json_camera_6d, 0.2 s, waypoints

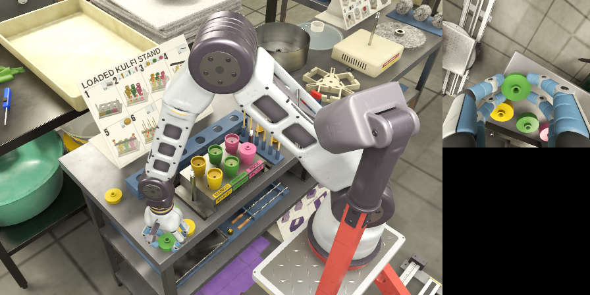R -148 253 1126, 0 72 70, -97 -18 18, 36, tips 18 -27 146, 18 25 146, -18 25 146, -18 -26 146. Camera 992, 0 -71 -70
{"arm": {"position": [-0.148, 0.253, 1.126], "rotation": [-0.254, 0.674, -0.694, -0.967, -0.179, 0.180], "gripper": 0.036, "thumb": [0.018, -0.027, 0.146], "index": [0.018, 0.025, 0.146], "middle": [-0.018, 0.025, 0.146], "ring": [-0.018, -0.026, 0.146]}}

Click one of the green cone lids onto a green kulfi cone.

{"arm": {"position": [-0.145, 0.220, 1.100], "rotation": [-0.159, 0.689, -0.707, -0.987, -0.114, 0.111], "gripper": 0.018, "thumb": [0.018, -0.012, 0.141], "index": [0.018, 0.005, 0.139], "middle": [-0.018, 0.006, 0.139], "ring": [-0.018, -0.005, 0.139]}}
